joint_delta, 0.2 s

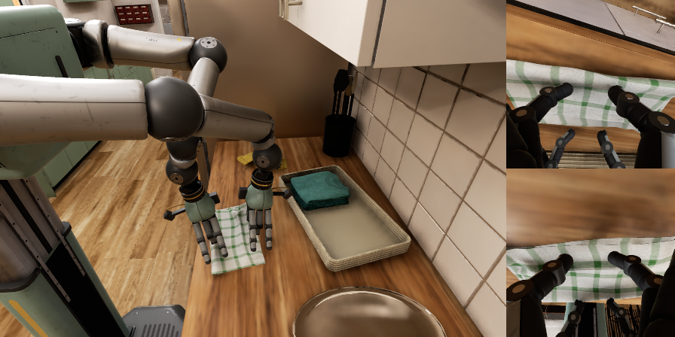R joints 83 -14 -125 50 -66 26 -124, 513 56 940, -21 -4 -98, 21 -98 0, 39, tips 0 -29 145, 23 97 134, 0 27 146, -23 102 130. L joints 84 8 -120 110 -68 -26 113, 400 32 943, 20 4 -98, -21 98 0, 40, tips 0 29 145, 23 -102 129, 0 -28 146, -23 -98 133. Torso joints 916. Base. Camera 524 -529 1524, 0 84 -55, 100 -3 -4

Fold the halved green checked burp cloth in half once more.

R491495493488505501497501t500500500i500504497m500500500r500501499 L492498496491506495493501t500501500i500499499m500501500r500496497 B500500500
